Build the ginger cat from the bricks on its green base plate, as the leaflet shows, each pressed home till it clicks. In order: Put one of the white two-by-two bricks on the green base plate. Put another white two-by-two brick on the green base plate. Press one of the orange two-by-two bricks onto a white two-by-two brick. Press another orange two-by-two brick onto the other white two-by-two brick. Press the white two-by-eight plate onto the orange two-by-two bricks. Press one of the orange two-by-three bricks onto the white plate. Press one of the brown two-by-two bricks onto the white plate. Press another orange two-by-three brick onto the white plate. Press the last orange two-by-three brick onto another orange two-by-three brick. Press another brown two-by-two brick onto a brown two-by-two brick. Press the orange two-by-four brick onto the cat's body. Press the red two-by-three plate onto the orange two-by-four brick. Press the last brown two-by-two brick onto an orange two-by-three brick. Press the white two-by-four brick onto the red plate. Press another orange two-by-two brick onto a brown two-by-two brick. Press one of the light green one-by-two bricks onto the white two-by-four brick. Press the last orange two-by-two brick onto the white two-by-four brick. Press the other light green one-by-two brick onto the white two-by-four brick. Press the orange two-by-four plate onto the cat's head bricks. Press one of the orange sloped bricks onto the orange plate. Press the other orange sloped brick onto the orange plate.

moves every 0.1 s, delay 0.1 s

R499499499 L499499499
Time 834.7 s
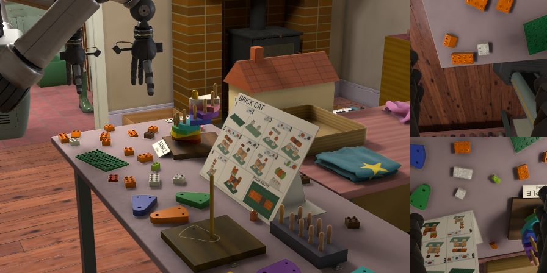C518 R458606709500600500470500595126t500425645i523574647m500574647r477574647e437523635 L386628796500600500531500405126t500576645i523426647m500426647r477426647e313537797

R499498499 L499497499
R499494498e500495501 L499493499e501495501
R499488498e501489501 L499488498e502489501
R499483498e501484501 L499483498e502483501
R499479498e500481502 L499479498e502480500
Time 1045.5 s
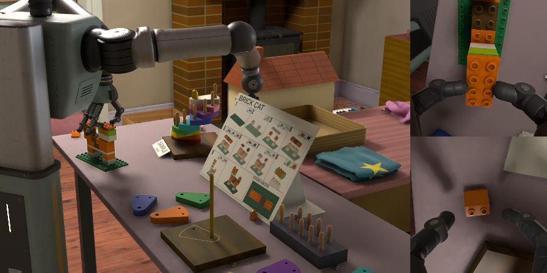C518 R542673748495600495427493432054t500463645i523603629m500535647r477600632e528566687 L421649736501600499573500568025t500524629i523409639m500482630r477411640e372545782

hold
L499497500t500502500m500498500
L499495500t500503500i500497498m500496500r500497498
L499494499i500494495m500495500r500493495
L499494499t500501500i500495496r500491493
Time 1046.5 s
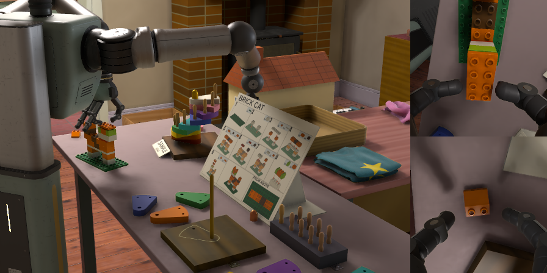C518 R542673748495600495427493432054t500463645i523603629m500535647r477600632e528566687 L422647736501600499573500568033t500527629i523401633m500476630r477403634e371544782

Lt500495500m500505500
hold
Lt500496500m500505500
Lt500497500m500505500
Lt500497500m500505500
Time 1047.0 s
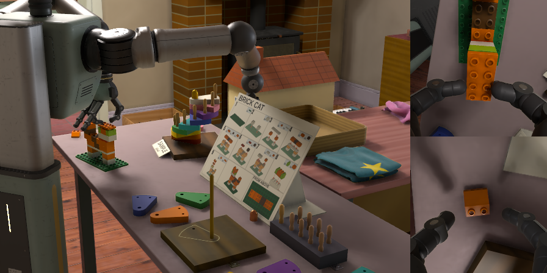C518 R542673748495600495427493432054t500463645i523603629m500535647r477600632e528566687 L422647736501600499573500568024t500522629i523398629m500480630r477398630e371544782

Lt500497499m500505500
Lt500496499m500505500
Lt500496500m500505500
Lt500496500m500505500
Lt500496500m500505500
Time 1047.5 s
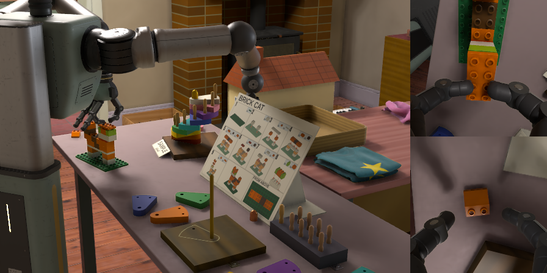C518 R542673748495600495427493432054t500463645i523603629m500535647r477600632e528566687 L422647736501600499573500568012t500518629i523398629m500488631r477398630e371544782

Lt500496500m500505500
Lt500496500m500505500
Lt500495500m500504500
Lt500495499
Lt500495499
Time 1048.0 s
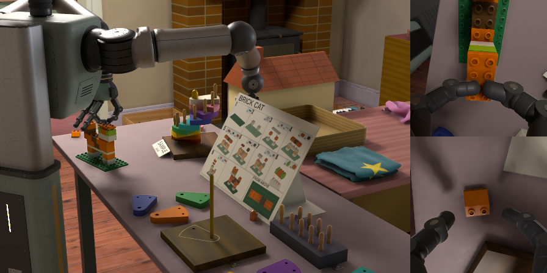C518 R542673748495600495427493432054t500463645i523603629m500535647r477600632e528566687 L422647736501600499573500568000t500513630i523398629m500495631r477398630e371544782

L499499500501500500500t500495500
Lt500499499m500503499
L499500499t500499498i500504504m500504497r500502502
Lt500499498i500506505m500505497r500504503
Li500506505m500504498r500504504
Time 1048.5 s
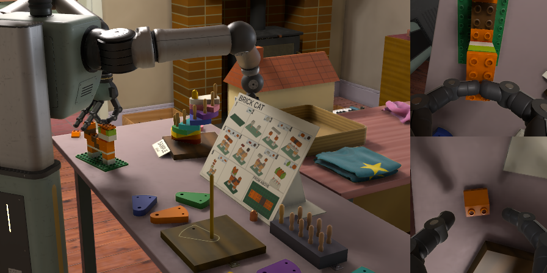C518 R542673748495600495427493432054t500463645i523603629m500535647r477600632e528566687 L422647736501600500573500568000t500510629i523398630m500495631r477398630e372544781

Lt500498499r500503503
L499500500i500504503r500505504
L499503500i500504503r500503502
L499507500r500501501
L499510499i500503502
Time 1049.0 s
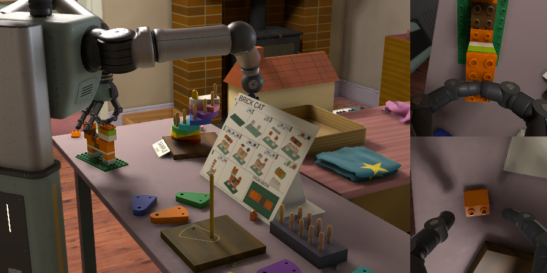C518 R542673748495600495427493432054t500463645i523603629m500535647r477600632e528566687 L422647736501600500573500568000t500510629i523405636m500496631r477407637e372544781

L498513499t500493497m500511494r500496497
L498513499t500488494i500503502m500518488r500499499
L498512499t500486492i500505503m500522485r500502502
L498509499t500487493i500507504r500504503
L498505499t500487494i500507504m500521487r500505503
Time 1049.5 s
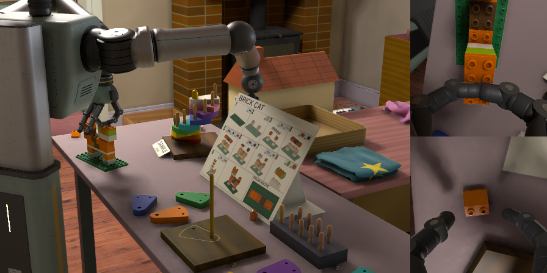C518 R541673748495600495427493432054t500463645i523603629m500535647r477600632e528566687 L422649736501600500573499568000t500508625i523410639m500496627r477405636e373546782

L498499499i500507504r500504503
L498492499i500506503
L498484499t500487492i500505502m500521485
L498480499501500500500i500504502
L497484499
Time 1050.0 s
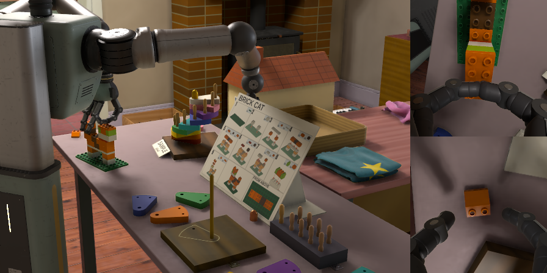C518 R542673748495600495427493432054t500463645i523603629m500535647r477600632e528567687 L422646736501600500573500568000t500508627i523420644m500497629r477411640e371544781

L498489499e498490497
L499494499r500501500
Li500501500
Lt500489492i500503501m500519486r500502501
Lt500493495i500506502m500513491r500507504
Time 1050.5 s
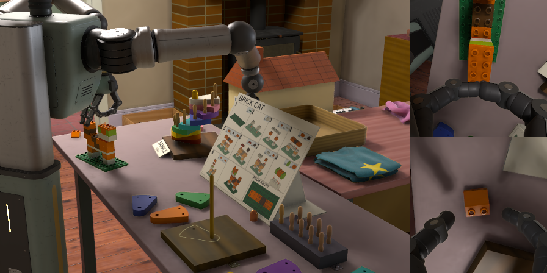C518 R542673748495600495427493432054t500463645i523603629m500535647r477600632e528566687 L422641736501600500573499568000t500508627i523422645m500497629r477412641e370539780

Lt500496497i500507503m500510494
Lt500503504i500500501m500502502r500502501
Lt500524518i500488494m500476518r500492495
L499499500t500552520i500480490m500454521r500485490
Lt500560513i500477486m500437514r500486491
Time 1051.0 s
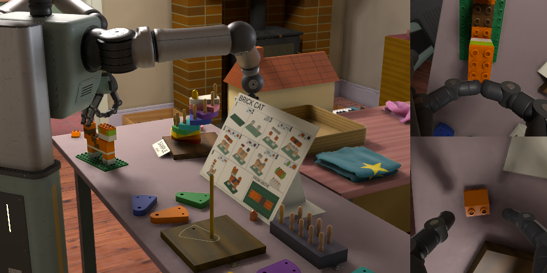C518 R542673748495600495427493432054t500463645i523603629m500535647r477600632e528566687 L422641736501600500573499568002t500513633i523424646m500493635r477416642e370539780

Lt500549501i500481487m500450501r500489492
Li500488491m500470495r500492493
Lt500513496m500487496r500496496
Lt500505498r500496497
R499500499t500502500m500498500r500503497 Lt500500499m500500499
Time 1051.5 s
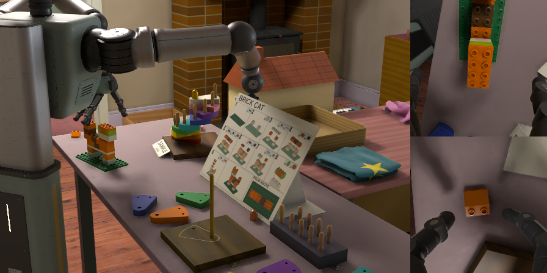C518 R542673748495600495427493432054t500463645i523603629m500535647r477600632e528566687 L422641736501600500573499568126t500575646i523399631m500427648r477400632e370539780

R499505499500499500500t500506500m500495500 L499499500500498500500t500495500m500505500
R499511499t500509500m500491500 L499498500500496500500t500492500m500509500
R499512500500499500500t500511500m500489500r500503497e500512505 L498497503500492500500t500489499m500510499
R499509499t500512500m500488500 L497496507500487500500t500490499m500510499
R498505499t500504499m500495499r500503497 L496496514499481500500t500491499m500510499
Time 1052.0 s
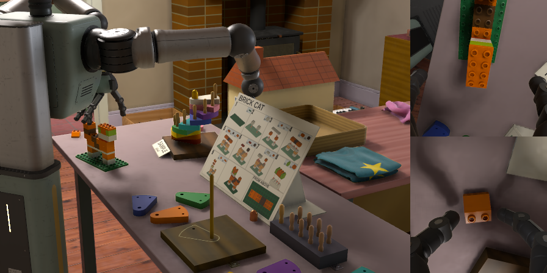C518 R542677748495600495427493432039t500470645i523603629m500527647r477599632e528569688 L422640737500600500569500573115t500568646i523399631m500435647r477397629e370539781

R498502500t500512496i500496503m500483494r500501499 L495497522499476500500t500493500m500510500
Rt500521492i500494505m500470486r500499501 L493499532499473501500t500494500m500510500e479492505
Rt500527489i500494505m500463481r500496503 L492501540499471501500t500494500m500511500e476491505
Ri500494505r500495504 L491503545500471500500t500493500m500511500e473502509
Ri500494505r500494504 L489506549500471500500t500492500m500512500e471510512
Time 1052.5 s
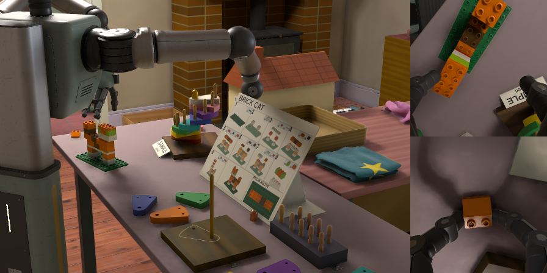C518 R542679748495600495428493431025t500477644i523598633m500520646r477597634e528570689 L419639752500600498530502596089t500557645i523399631m500450647r477397629e359538784

R499497499i500493505r500494504 L486508550499471500500t500492500m500512500e471512511
R500495500i500493504r500495503 L483509549499471500500t500491500m500505500
R500490501i500493504r500494504 L478511547500471500500t500491500m500505500
R500484502i500493504r500494504 L474513545500471500500t500491500m500502500
R500475503i500493504r500495503 L470514542500471499500t500491500m500502500
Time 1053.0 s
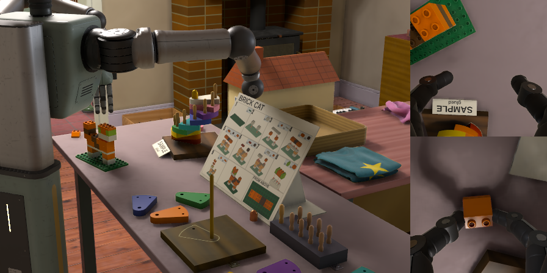C518 R542677748495600495428493431025t500477644i523588640m500520646r477588640e528570688 L411644779501600497474503596066t500547645i523399631m500463647r477397629e342544790

R500467505 L466516540500471499500t500500499m500505500
R499460506i500495502r500499500e498481504 L464517537500471499500t500492499i500501500m500518497r500504503e466516502
R498455507 L462519534500471500500t500498500i500498498m500499500r500501500e469514500
R497451507i500497501r500498501 L463521531500471500500t500497500m500499500e470515499
R495450507e495477506 L465524528500471499500t500499500i500497498m500491501r500498498e472520498
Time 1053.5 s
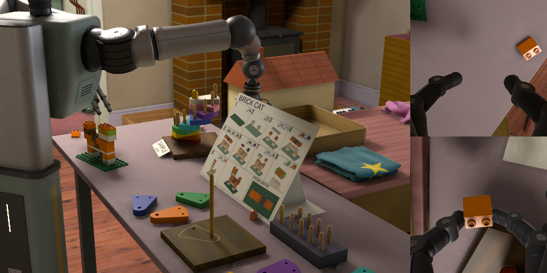C518 R542658751495600496428493431025t500477644i523579644m500520646r477583643e528561687 L393654801503600497426505568046t500538645i523401633m500474645r477400631e323553792

R492448507r500497501e492471507 L469525524500472499500i500496496r500499500e475525500
R489449507e490466507 L475526519500473499500t500499500i500497497r500499500
R484451505499501500500e488465507 L483523513500475499500i500498498
R480453504r500497501e486465506 L489519507500479499500
R474456503e486467502 L494514503500485500500
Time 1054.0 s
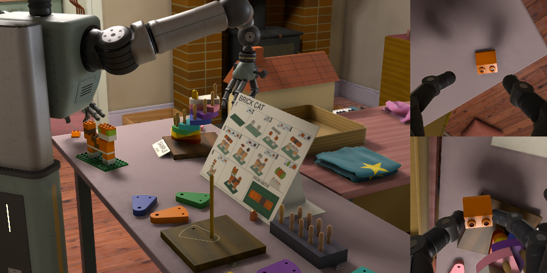C518 R537631755495600495427493432025t500477644i523578645m500520646r477580644e524545688 L378668814506600498403507521054t500537645i523398629m500466646r477397629e311564791

R468460501e486469500 L497509501501490500500
R462467499500500500500e486470498 L500505500501494500500
R457474498e488477498 L500502499
R453481496e490482498 L499501499
R451488495e491484499 L499501499500500499500
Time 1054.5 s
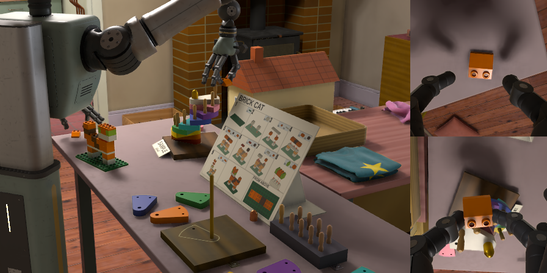C518 R519612756495600495427493432025t500477644i523578645m500520646r477578645e517529686 L376673815507600500400507504054t500537645i523397629m500465646r477398629e310568791

R450494494e493490501
R448499493e496496503 L500499499500500500500
R449504492500501501500e497499506 L500499499
R449507491e497499509
R450510491
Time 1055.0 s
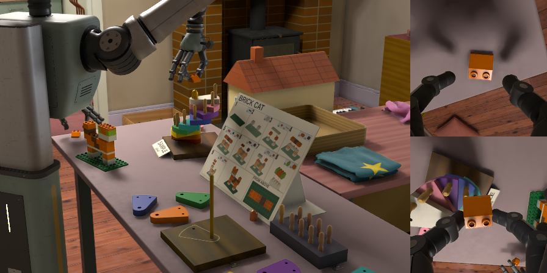C518 R491609753495600495427494432025t500477644i523578645m500520646r477578645e514524685 L376673815507600500400507504054t500537645i523397629m500465646r477398629e310568791

R449511491
R450512491
R451513490
R451514490
R450515491
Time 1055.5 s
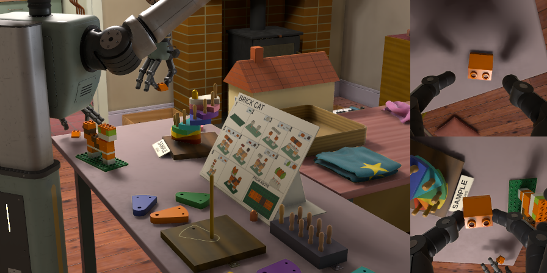C518 R464616748495600495426493433025t500477644i523578645m500520646r477578645e511524694 L376673815507600500400507504054t500537645i523397629m500465646r477398629e310568791

R451516491
R452517491500500500500
R453517491
R455519491
R458521491500501501500e472506534
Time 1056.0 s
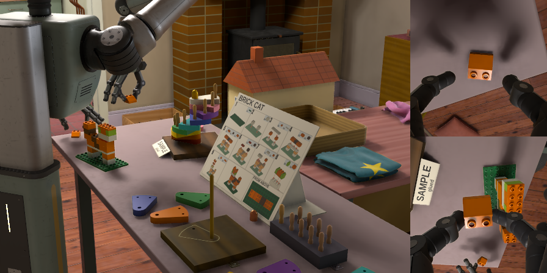C518 R437625744496600495426494433025t500477644i523578645m500520646r477578645e500525712 L376673815507600500400507504054t500537645i523397629m500465646r477398629e310568791

R464521492
R472520493
R479519495
R487515497
R494511498
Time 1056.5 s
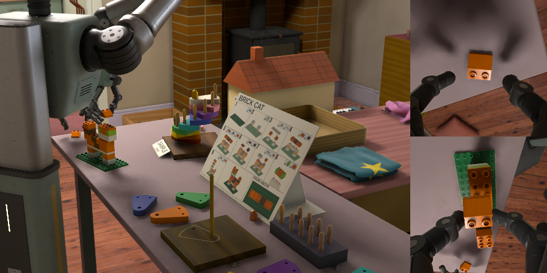C518 R420636741495600495426493433025t500477644i523578645m500520646r477578645e486529729 L376673815507600500400507504054t500537645i523397629m500465646r477398629e310568791

R498507498
R500504498
hold
hold
hold
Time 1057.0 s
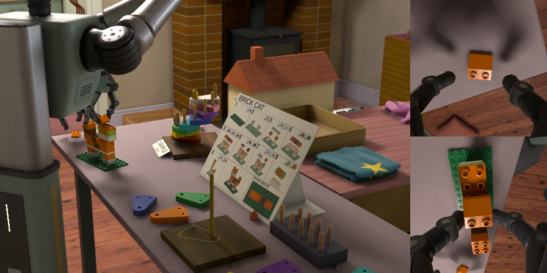C518 R417641740495600495426493433025t500477644i523578645m500520646r477578645e484532732 L376673815507600500400507504054t500537645i523397629m500465646r477398629e310568791

hold
hold
R502500498 L501499498
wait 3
R500501499502499500500
R500503499503498501500
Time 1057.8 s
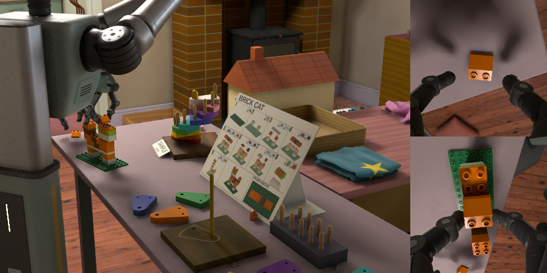C518 R417641740495600495426493433025t500477644i523578645m500520646r477578645e485532731 L376673815507600500400507504054t500537645i523397629m500465646r477398629e310568791

R501503498
R501503498501500500500
R500502499
R500502499
hold
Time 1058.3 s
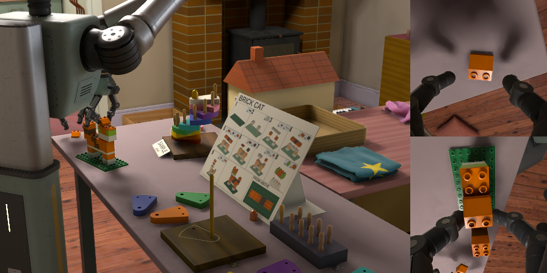C518 R417642740494600498427495432025t500478644i523578645m500520646r477578645e485533732 L376673815507600500400507504054t500537645i523397629m500465646r477398629e310568791

hold
R500500499 L501499499
R500499499501500500500
hold
R500501499
R500505499
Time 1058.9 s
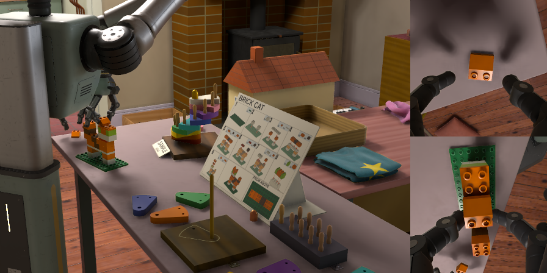C518 R417642740494600499427495432025t500478644i523578645m500520646r477578645e485533732 L376673815507600500400507504054t500537645i523397629m500465646r477398629e310568791

R501509499
R501511499
R501511499
hold
hold
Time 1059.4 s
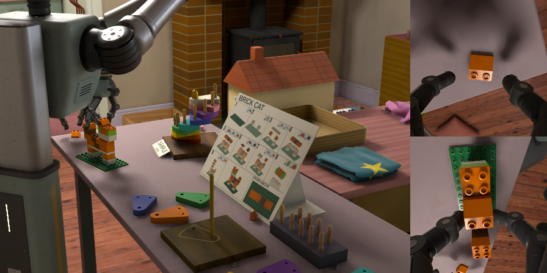C518 R417644741494600500427495432024t500478644i523578645m500520645r477578645e485534733 L376673814507600500400507504054t500537645i523397629m500465646r477398629e310568791

hold
hold
R501507498501500500500t500518493m500471488 L500506501500499500500t500498500m500502500
R501503498t500506498m500489497e500500500 L499513502t500495500m500505500
R501501498501501501500t500499500m500499500e501499498 L500514501t500492500m500508500
R501500498m500500501 L501510499t500489500m500511500
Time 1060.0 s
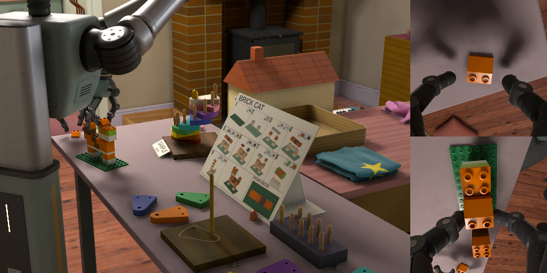C518 R417644741494600500427496431025t500478644i523578645m500521645r477578645e485534732 L376677815507600500400507503051t500536645i523397629m500467646r477398629e310570791

R501500498501500500500m500500501 L500506498t500488500m500512500
Rt500499500m500500499 L500502499t500494500m500503500
R500498499t500497500m500501500 Lt500492498i500502502m500511497r500502502
R501496499t500492500i500508496m500507500r500508496 Lt500484495i500506505m500524491r500504504
R502491499t500486501i500516491m500513501r500514492 Lt500476490m500536482r500506505
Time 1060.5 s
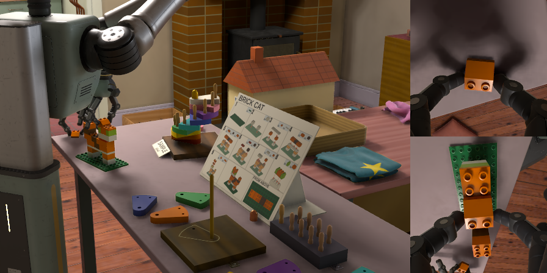C518 R417644740494600501427496432030t500475644i523578645m500524645r477578645e485533732 L376680815507600500400507503029t500525645i523398629m500478646r477398630e311571791

R504485500t500489501i500517490m500510501r500514492 Lt500475489i500506505m500536481r500507506
R508480501t500493501i500515490r500513492 L501498499t500474489i500506505m500536481r500506505
R515477503i500510492r500510493 L501496499i500507505r500506505
R525478506500500499500t500499500i500507495r500508494 L501492498500502500500i500507505r500506504
R535481508r500507495 L501488498500505500500i500507504
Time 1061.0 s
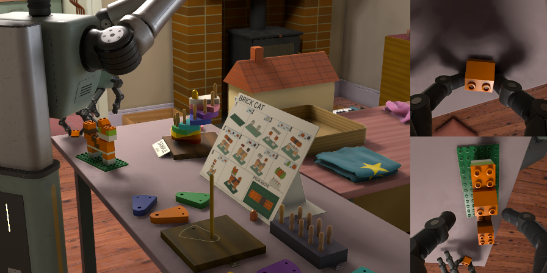C518 R421635742494600502427496432053t500464645i523598633m500534646r477595635e490528725 L376679815507600500400507503025t500523644i523407637m500480646r477406637e311571791

R542487509499500499500i500502498e528496470 L503483496500509500500i500507504r500503502
R547492508e528500469 L506479493500514500500i500506503r500505503
R550495505500500499500e529504468 L512475489500519500500i500506503
R550498500e528507468 L517471485500522500500i500506503r500503502
R551499493e527509465 L524469480500525500500i500505502r500502501
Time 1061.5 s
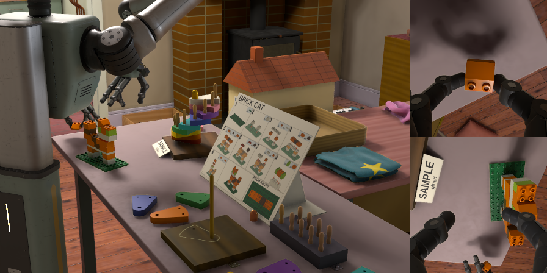C518 R444629746495600501427497432053t500463645i523602629m500535646r477602629e506527708 L379670813507600498403507524025t500523644i523417642m500480646r477414642e311566791

R549499486500500498500i500501500e525509463 L528469475500527501500
R546501480e523511462 L532471472500527500500
R543505476e522515460 L533473470500527500500i500501501r500502501
R539511474 L534475468500527500500
R534517475500500498500 L533476466500527500500
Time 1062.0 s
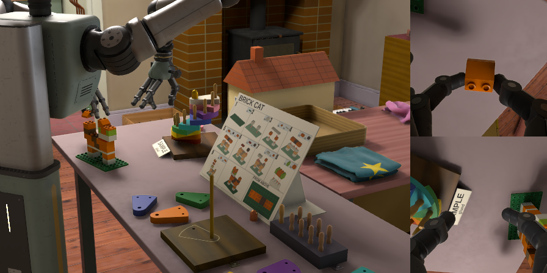C518 R471629739496600501427498432053t500463645i523603629m500535646r477602629e520533686 L395654800505600495427507568025t500523644i523422645m500480646r477416643e323555792

R527524479 L531478464500527500500e534481497
R520529483 L529479462500527500500
R512530489 L525480460500527500500
R507527493500500498500 L522482457499527500500
R502520496 L519483456499527500500
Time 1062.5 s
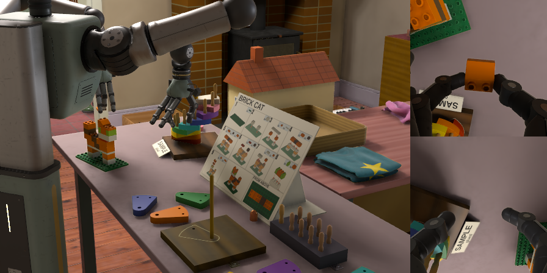C518 R485643728498600500427499432053t500463645i523603629m500535646r477602629e527546673 L412642779502600494470506595025t500523644i523422645m500480646r477417643e341545790

R500514498e501512507 L516485454500527500500
R499508499500500499500e501508506 L513487452500527500500
R499503499e500503504 L512490451499527500500
L510494452499527500500
L508498454500527499500
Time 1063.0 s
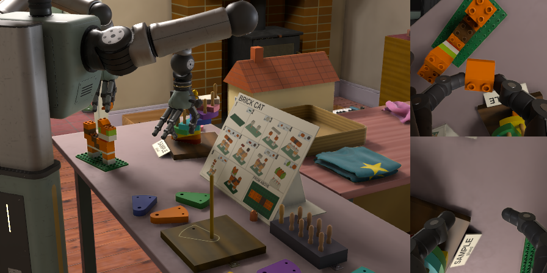C518 R486651727500600500427500432053t500463645i523603629m500535646r477602629e528551675 L422634754498600493522507597025t500523644i523422645m500480646r477417643e358538784

L506504460499526499500e529495485
L505509467499525500500e527498487
L503512477500521500500
L502512486500517500500
L500510493499512500500
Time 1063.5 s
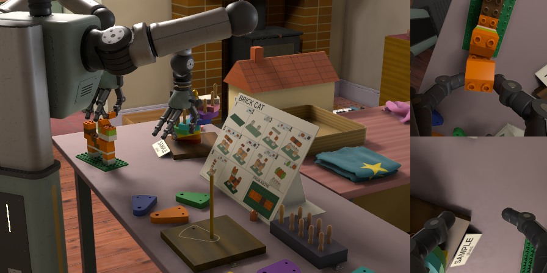C518 R486651728500600500427500432053t500463645i523603629m500535646r477602629e528550675 L426637734495600495564507576025t500523644i523422645m500480646r477417643e374536777

L499508497499508499500
L498506499500504499500
hold
L499500499
L499500499500500500500
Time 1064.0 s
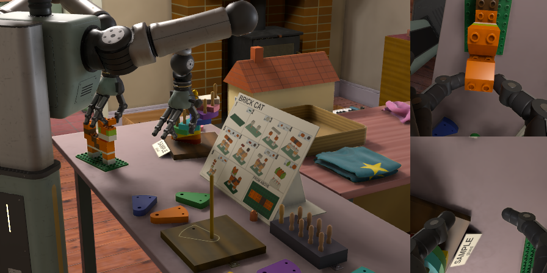C518 R486651728500600500427500432053t500463645i523603629m500535646r477602629e528550675 L426642732495600495574507567025t500523644i523422645m500480646r477417643e377538776

hold
L499499500
hold
hold
R498499500 L498499500
R497499500
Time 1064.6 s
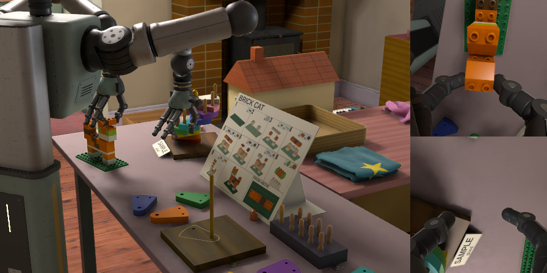C518 R486651728500600500427500432053t500463645i523603629m500535646r477602629e528551675 L426642732495600495574507567025t500523644i523422645m500480646r477417643e377538776

hold
hold
hold
L498502500502500500500
L497504501503500500500
L498504500
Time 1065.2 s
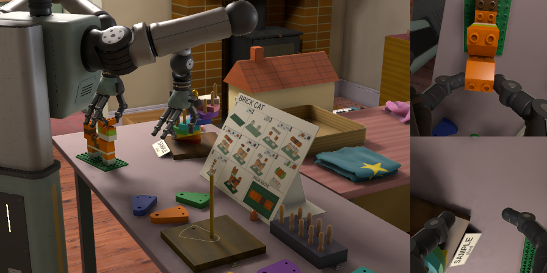C518 R486651728500600500427500432053t500463645i523603629m500535646r477602629e528550676 L426642732495600496574506567025t500523644i523422645m500480646r477417643e377538776

L498503500
L498502500
L498501499
hold
L499500499
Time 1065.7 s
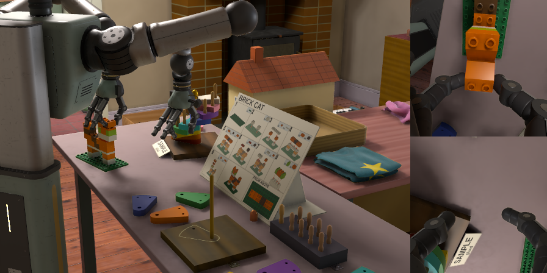C518 R486651728500600500427500432053t500463645i523603629m500535646r477602629e528550676 L426644733495600498574505567025t500523644i523422645m500480646r477417643e378539776

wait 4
L499500499
hold
hold
L499505500
L499510500
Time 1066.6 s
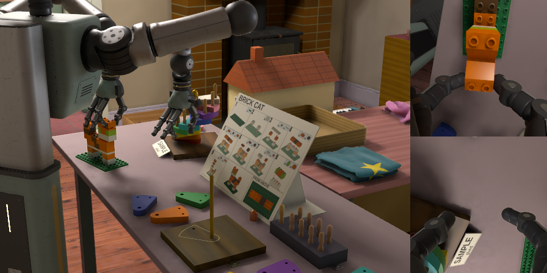C518 R486651728500600500427500432053t500463645i523603629m500535646r477602629e528550676 L426644732495600498574505567025t500523644i523422645m500480646r477417643e378539776

L498511500
L499512500
R499500500
L498511500
hold
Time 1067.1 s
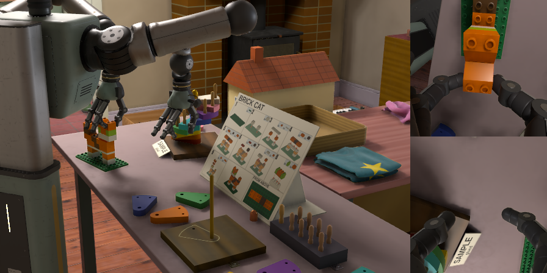C518 R485651728500600500427500432053t500463645i523603629m500535646r477602629e528550676 L426645733495600498574505567024t500521643i523422645m500479645r477417643e379540776

hold
L498507499t500482493m500529488r500501500
L498503499501501501500t500494498m500511497
L498502500t500501500m500501500r500499500
L499500500m500500501r500499500
Lt500501500m500501500
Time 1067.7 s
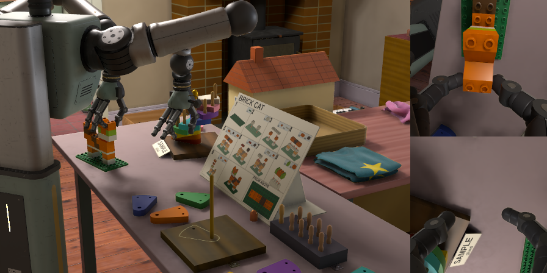C518 R486651728500600500427500432053t500463645i523603629m500535646r477602629e528551676 L426645733494600499574506567027t500522643i523422645m500478645r477418643e379540776

Lm500501500
L498498499t500503500m500499500
L498496499t500508501i500492496m500493500r500494496
L498491500t500514501i500486492m500487500r500487491
L496485500t500515501i500486492m500486501r500485490
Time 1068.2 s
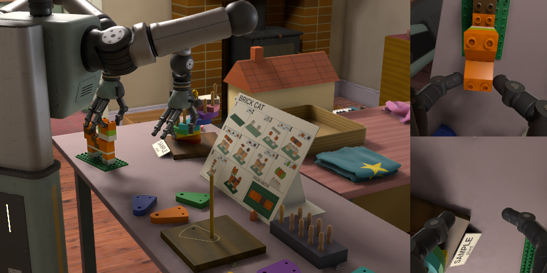C518 R486651728500600500427500432053t500463645i523603629m500535646r477602629e528550676 L426644733494600499574505567036t500527644i523419644m500473646r477415642e379539775

L491479499t500514501i500487491m500487501r500488491
L486475498t500513501i500488491m500489501r500492493
L480473498i500490492r500496496e480480500
L475473497r500496496e476481501
L475476497r500496497
